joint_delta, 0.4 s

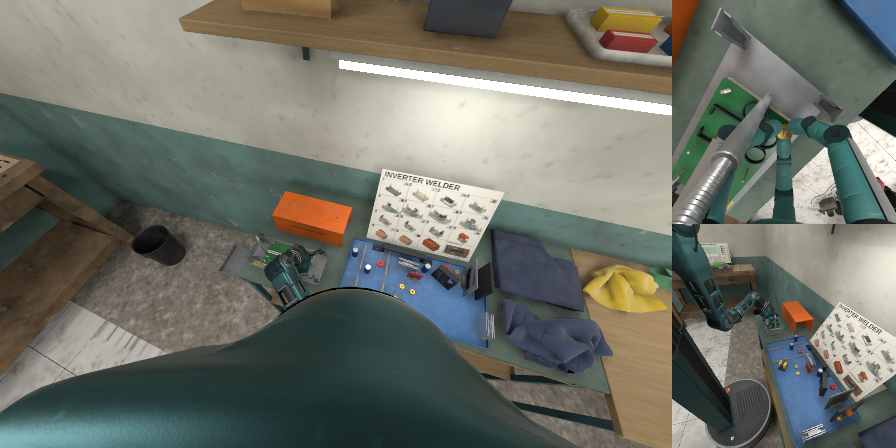R joints -45 0 98 -34 -69 -134, 375 191 38, 6 -8 -100, -100 -2 -5, 11, tips 0 -12 151, 12 7 151, -13 7 151. Torso joints 791. Base. Camera 99 13 852, 53 10 -84, 19 -98 0

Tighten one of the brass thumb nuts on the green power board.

R487518481459440590519t500529479i465479468m537479467 B500500500
